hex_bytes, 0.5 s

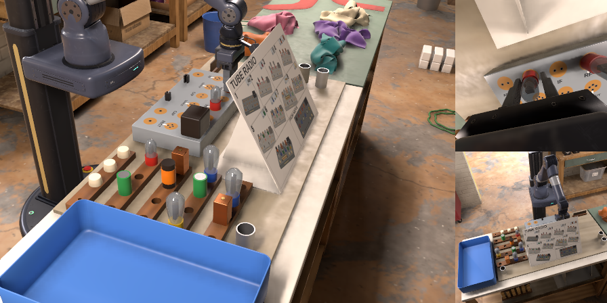R 33 661 1324, 1 100 0, -36 1 -93, 41. Base. Camera 750, 2 57 82, 100 -4 0

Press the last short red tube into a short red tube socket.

7EF8624378187F68009A7800800800
